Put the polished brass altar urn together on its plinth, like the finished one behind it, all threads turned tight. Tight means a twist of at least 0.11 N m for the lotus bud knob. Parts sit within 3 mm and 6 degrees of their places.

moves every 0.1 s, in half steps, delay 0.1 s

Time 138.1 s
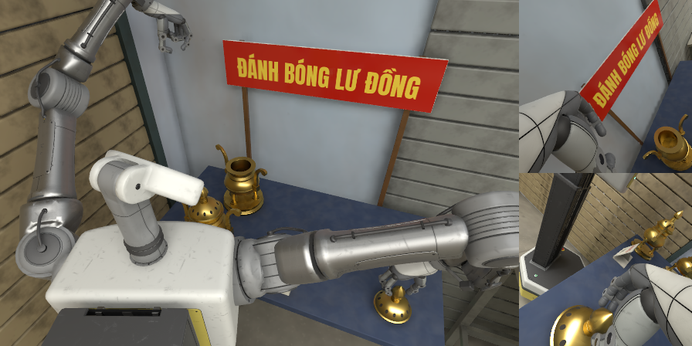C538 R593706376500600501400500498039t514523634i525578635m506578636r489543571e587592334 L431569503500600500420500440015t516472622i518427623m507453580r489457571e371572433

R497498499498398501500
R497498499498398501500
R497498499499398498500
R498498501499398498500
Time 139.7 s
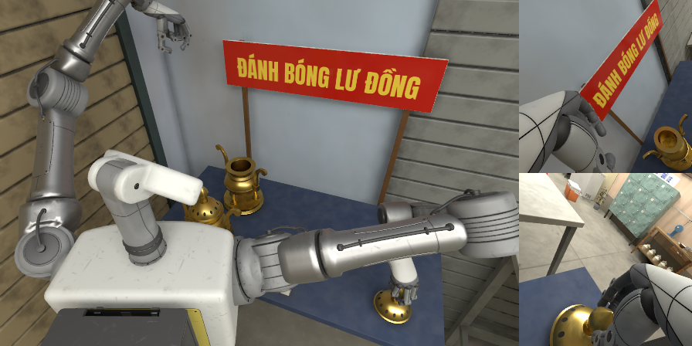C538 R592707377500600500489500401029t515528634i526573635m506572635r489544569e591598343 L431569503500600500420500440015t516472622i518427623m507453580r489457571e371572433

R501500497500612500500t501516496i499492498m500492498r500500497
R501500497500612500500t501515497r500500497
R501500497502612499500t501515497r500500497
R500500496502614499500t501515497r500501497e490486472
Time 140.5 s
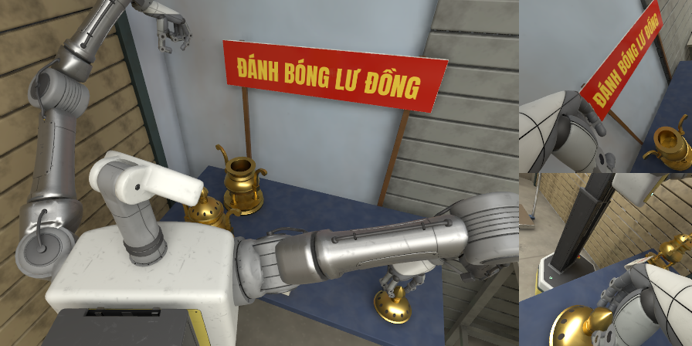C538 R593707377500600500401500510031t515526634i526574635m507573636r489544566e587592334 L431569503500600500420500440015t516472622i518427623m507453580r489457571e371573433

R498494496i500501500m500501500
Rt500499500i500502500
R499498498500500500500t500497500i500504500m500503499
Rt500498500i500502500
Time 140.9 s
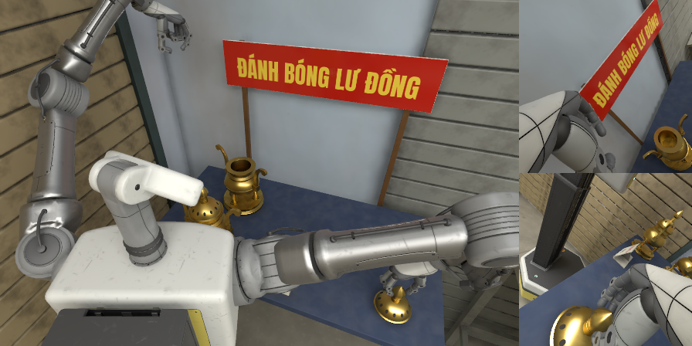C538 R593707376500600500401500517034t514525634i526576635m507575635r489544567e586591333 L431569503500600500420500440015t516472622i518427623m507453580r489457571e372573433

Ri500501500m500502500
R496496497500478500500t500499500i500501500m500503500r500500502
R496496497500440500500r500500503
R497498499500414500500r500500504
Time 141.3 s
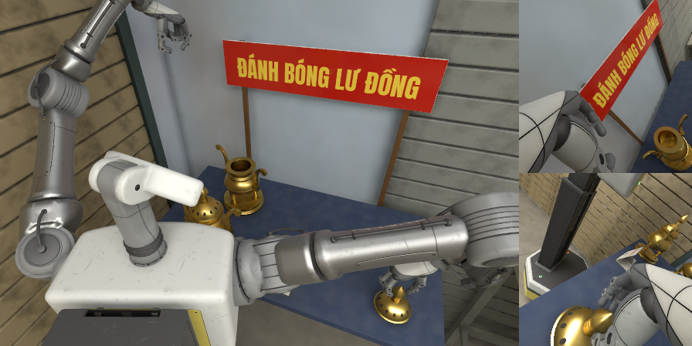C538 R593706376500600500400500497038t514523634i526578635m507578635r489544568e587592335 L431569502500600500420500440015t516472622i518427623m507453580r489457571e371573433

R500498500500404500500i499501500
R499498498500402500500
R497498499499402498500
R496498497499402498500
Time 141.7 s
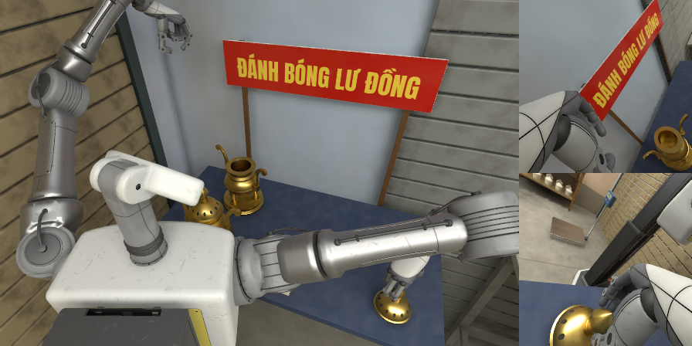C538 R593706376500600501425500433039t514523634i525579635m507579635r489544571e590596340 L431569503500600500420500440015t516472622i518427623m507453580r489457571e371573433

R497498499497402499500
R497496499497402499500
R499496498499402498500
R498498496499402498500t500503500i500498500m500497500e503506501
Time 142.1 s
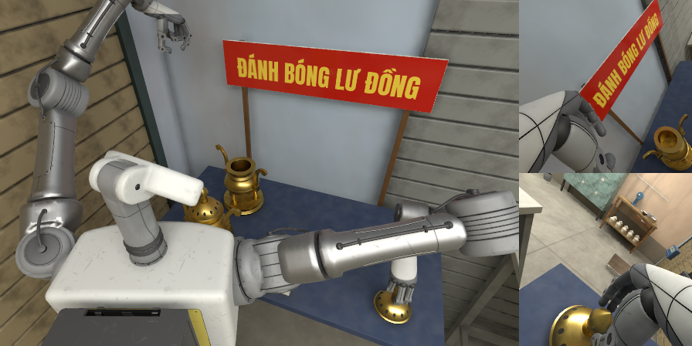C538 R593706376499600500487500401040t514523634i525579635m507579635r489544571e590597342 L431569503500600500420500440015t516472622i518427623m507453580r489457571e371572433

R496498497499402498500t501504500i500496500m500496500
R497496499499424498500m500496500
R497496499499462498500t500503500i500496500m500496500
Rt500498500i500496500m500496500
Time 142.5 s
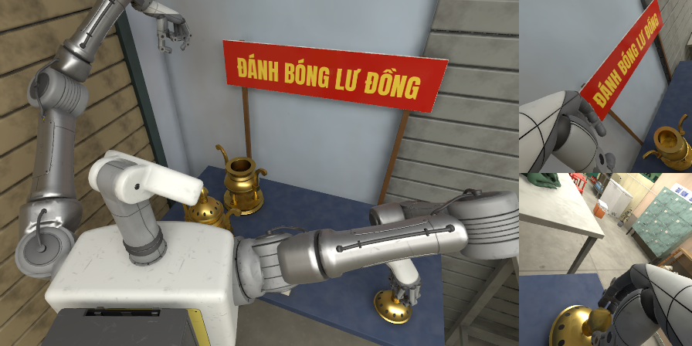C538 R592706376500600500538500408032t515526634i525574635m507574635r489544571e590596341 L431569503500600500420500440015t516472622i518427623m507453580r489457571e371572433

Rm500496500
Ri500501500m500496500
R499500498t500505500i500498500m500498500
R497502499t502520496i499491498m500493497r500500498
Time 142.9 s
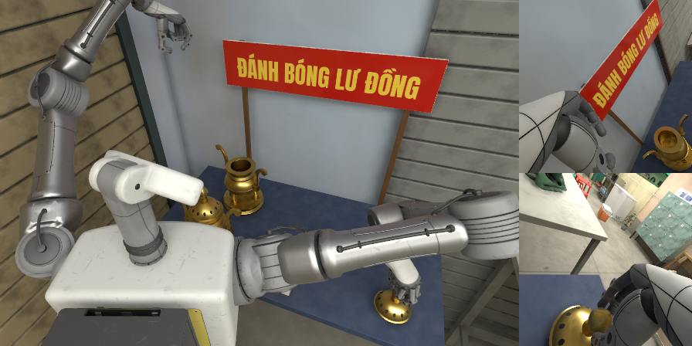C538 R593706376500600500538500408031t514525634i525574635m507571635r489544571e590596341 L431569503500600500420500440015t516472622i518427623m507453580r489457571e371572433

R497504499t503532490i498484496m500487494r500500497
Rt503531489i498485495m499486494r500500497
R499506498t503532487i498483494m499484493r500500497
R499508498t503532488r500500497
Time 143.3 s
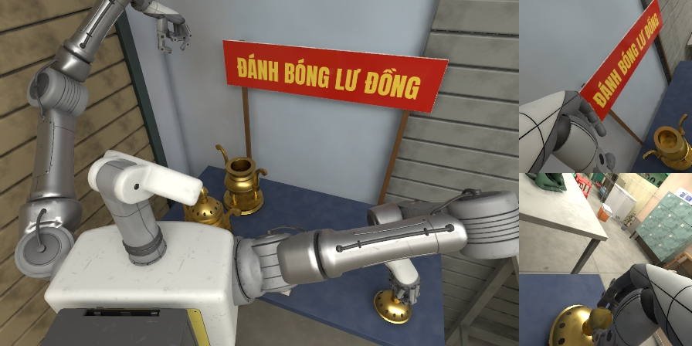C538 R593707376500600500539500408026t515529633i526572635m506570634r489544567e590597341 L431569503500600500420500440015t516472622i518427623m507453580r489457571e371572433

R498508496t503532488m500485494r500500497
R499508498501524502500t503532488r500501497
R499510498501568502500t503532488r500501497
R499510498500600500500t503532488r500501497
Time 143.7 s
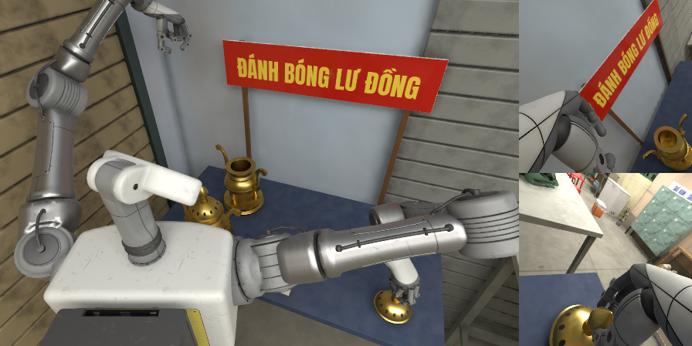C538 R592707376500600500518500402026t515529633i526572635m506570634r489545564e591597342 L431569503500600500420500440015t516472622i518427623m507453580r489457571e371572433

R501510497500612500500t503532488r500501497
R501508497500614500500t503532488
R500508496501614502500t503533487i497484495r500501499
R500510496501614502500t503533487
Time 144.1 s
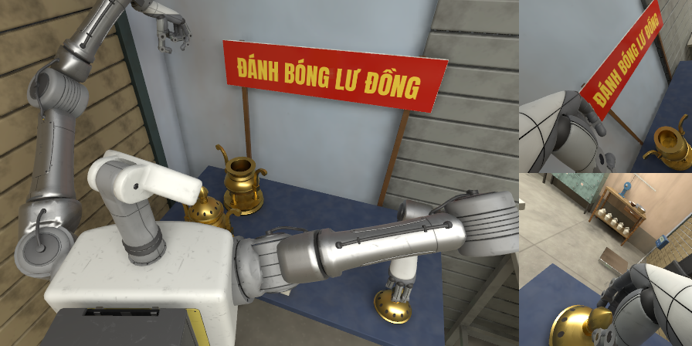C538 R592707377500600500441500419025t515529633i527572635m506570634r489546561e591598342 L431569503500600500420500440015t516472622i518427623m507453580r489457571e371572433

R502508495500614500500t503533487m499486494
R503508496502616499500t503532488e490486469
R501508497502616499500t503532488
R501508497502592499500t503532488
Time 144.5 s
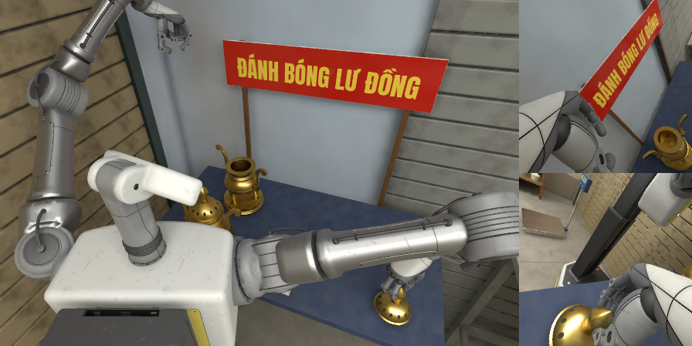C538 R593707376500600500401500488025t515530633i527572635m505569634r489546561e588593335 L431569503500600500420500440015t516472622i518427623m507453580r489457571e371572433

R502508495500548500500t503532488
Rt503532488
Rt503532488m501487495
Rt503532488
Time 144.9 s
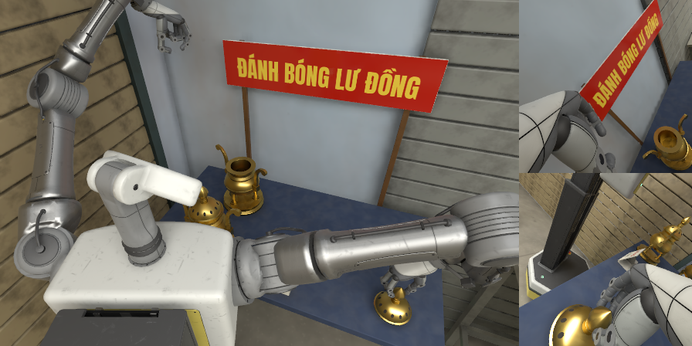C538 R593707376500600499400500509025t515530633i527572635m506569634r489546561e587592333 L431569503500600500420500440015t516472622i518427623m507453580r489457571e372572433

R499508498502516499500t503532488
R498508496502544499500t503532488
R500508496500550500500t503532488
R500508496500530500500t503532488
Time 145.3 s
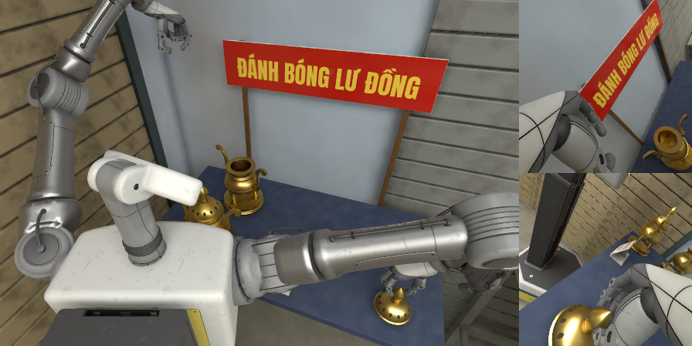C538 R593707376500600500405500530025t515530633i527572635m507570634r489546561e585590331 L431569503500600500420500440015t516472622i518427623m507453580r489457571e371572433

Rt503532488
Rt503532488
Rt503532488
R498506496t501517495i498491498m500493497
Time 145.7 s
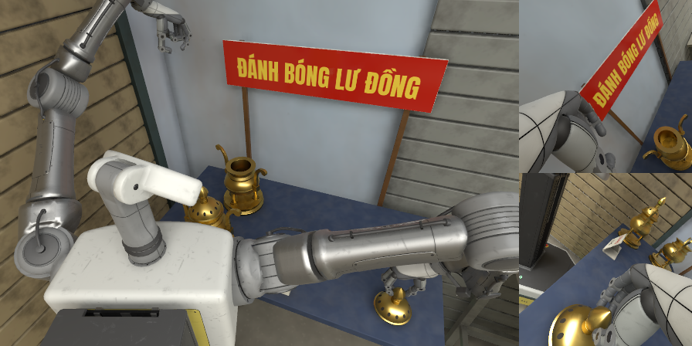C538 R593707376500600500406500534025t515530633i527572635m507570634r489546561e585589331 L431569503500600500420500440015t516472622i518427623m507453580r489457571e371572433

R496502493t500499500i500499500m500499500
R495500491i500501500m500501500
R495500491
R496502493t500501500i500501500m500501500
R497506495t500500499i500501500m500501500
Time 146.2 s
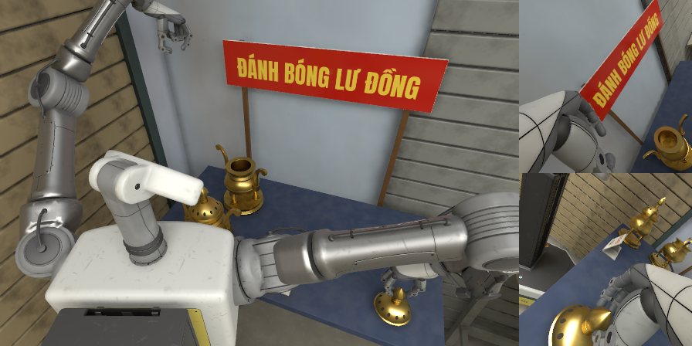C538 R593707375500600500406500534029t515527633i527574635m507571634r489546561e585589330 L431569503500600500420500440015t516472622i518427623m507453580r489457571e371572433

R497508495t499496500i500505500m500506500
R498510496t499494500i499507500m500508501r500498505
R498508496t499497501i499497500m500502501r500497511
R497504499i499496500m500502501
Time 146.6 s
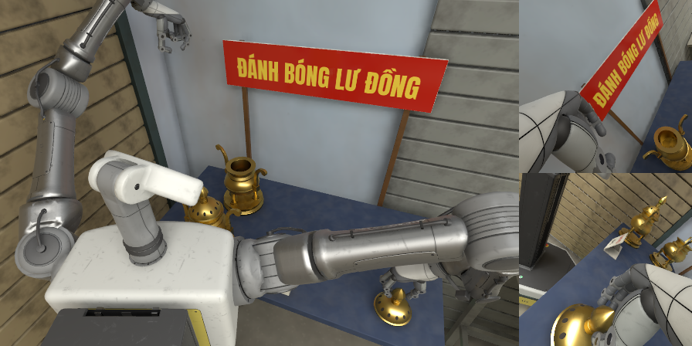C538 R593709375500600500406500535040t514523633i527579635m506578635r489545563e585590331 L431569503500600500420500440015t516472622i518427623m507453580r489457571e371572433

R497500499
Ri500496500
Ri500496500
Ri500496500
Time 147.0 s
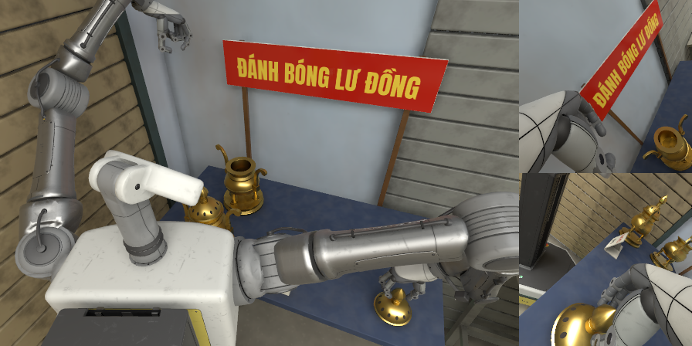C538 R593709375500600500406500535037t514522634i526573635m507578635r489543571e585590331 L431569503500600500420500440015t516472622i518427623m507453580r489457571e371572433

Rt500504500i499499500m500498500
Rt501512498i499496499m500494499r500501498
Rt502520495i498492497m500491497r500500497
Rt501519495i499491497m500491497r500500497
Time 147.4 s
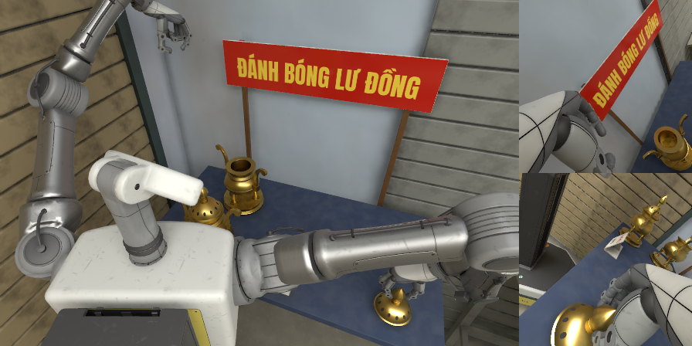C538 R593709375500600500406500535028t515528633i526572635m506573634r489544570e585590331 L431569503500600500420500440015t516472622i518427623m507453580r489457571e371572433

Rt501515496i499489497r500500497
Rt501514497m500495499r500500497
Rt500514497r500500497
Rt500512497i498491498m500497499r500500497
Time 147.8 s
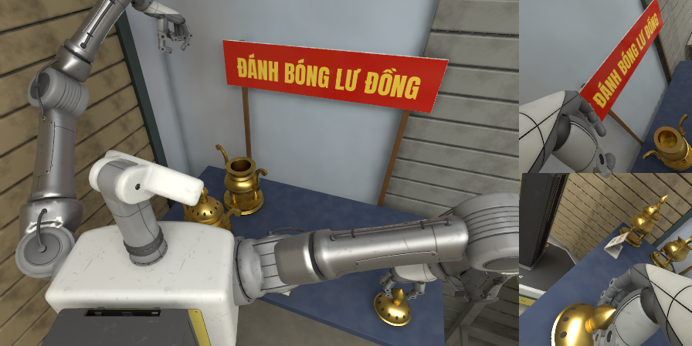C538 R593709375500600500406500535026t515529633i526571635m507571634r489544566e585590331 L431569503500600500420500440015t516472622i518427623m507453580r489457571e371572433

R499494498t500512497r500501497
R499486498t500512497r500501497
R496474497t500513497r500501497
R496462497t501515496i499489497m500495498
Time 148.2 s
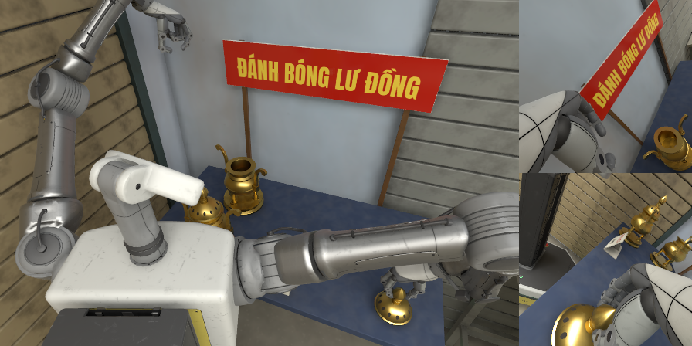C538 R593707375500600500406500535027t515529634i525572635m507572634r489545562e585589330 L432569503500600500420500440015t516472622i518427623m507453580r489457571e371572433

R496454497t501517495r500501498
R499454498t501518495i499488497m500494498
R496466497t501519495i498487497m500493498r500502499
Rt501519495
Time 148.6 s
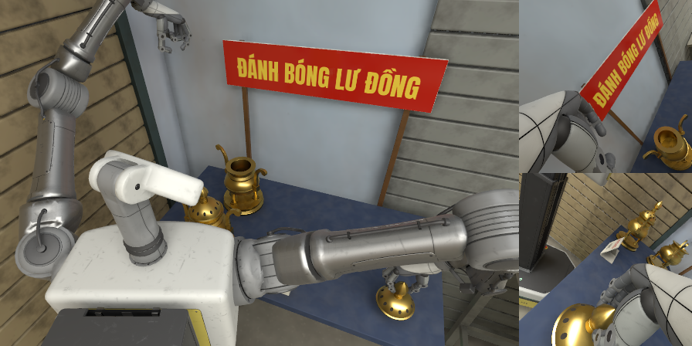C538 R593699375500600500406500534026t515529633i526572636m507572634r489546560e581584327 L431569503500600500420500440015t516472622i518427623m507453580r489457571e371572433

R499494498t501519495
Rt501519495
Rt501519495
Rt501519495i498487496
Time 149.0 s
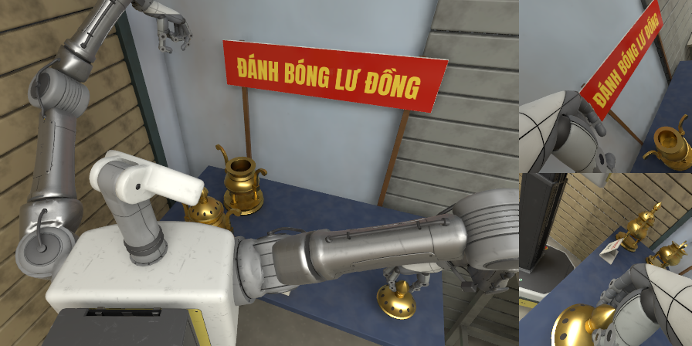C538 R593699375500600500406500535026t515529634i526571636m507571634r489547560e581584327 L432569503500600500420500440015t516472622i518427623m507453580r489457571e371572433

Rt501520494
Rt501520494
Rt501520494
R491490509504502503500t501519494
R479478529510504506500t501519494
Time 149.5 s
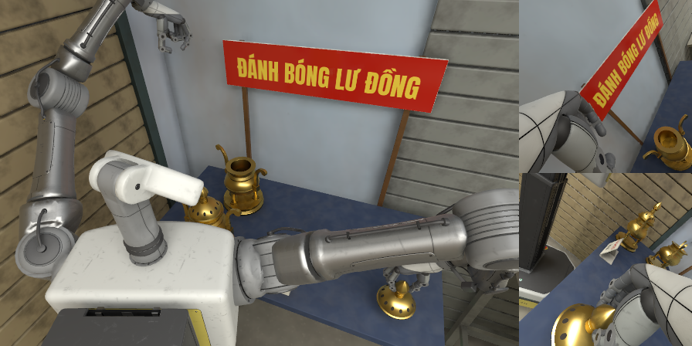C538 R593699375500600500406500535026t515529634i526571636m507571634r489547560e581584327 L431569503500600500420500440015t516472622i518427623m507453580r489457571e371572433

R466466552517508511500t501519494e500508487
R456458571524510515500t501519494
R450456581526512516500t501519494
R447456584524512517500t501519494
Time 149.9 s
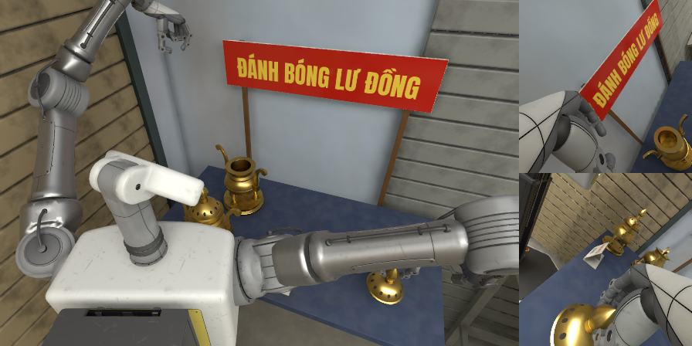C538 R585693388492599513409487539026t515529634i526571636m507571634r489547560e581585324 L431569503500600500420500440015t516472622i518427623m507453580r489457571e371572433

R448458586522510516500t501519495
R448458586522510516500t501519495
R449458588521510514500t501519494
R447460589518510513500t501520494
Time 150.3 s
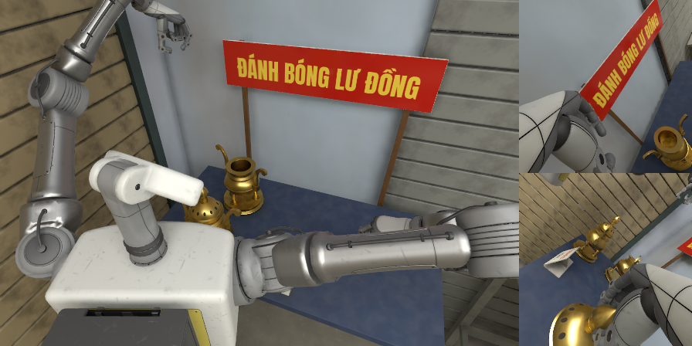C538 R574685407482594529415471543026t515529634i526571636m507571634r489547560e583588325 L431569503500600500420500440015t516472622i518427623m507453580r489457571e371572433

R444460588516510514500t501520494
R444462588515510512500t501520494
R444462591515510510500t501520494
R444462591513510511500t501520494
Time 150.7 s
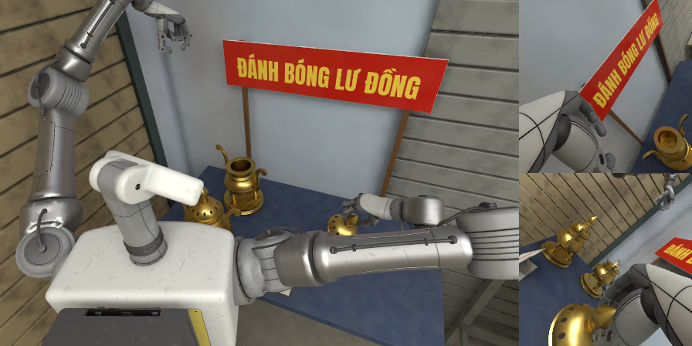C538 R563677427477589539421459545026t515529634i526571636m507571635r489547560e586593330 L431569503500600500420500440015t516472622i518427623m507453580r489457571e371572433

R441462590510510511500t501520494
R440464588507508510500t501519494
R437466587507508510500t501520494
R437466587506510508500t501520494
